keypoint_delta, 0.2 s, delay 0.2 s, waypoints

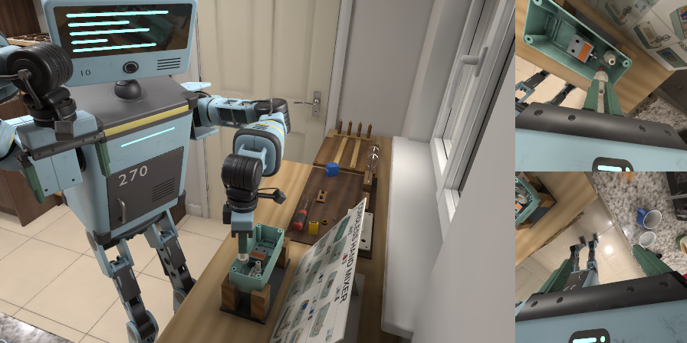R -334 344 546, 0 100 0, -66 0 -75, 110. L -25 575 635, 0 100 1, 0 1 -100, 11. Base. Camera 760, 1 50 87, 100 -2 0

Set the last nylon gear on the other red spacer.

R500501500 L500520501500500509500500487 B500500500
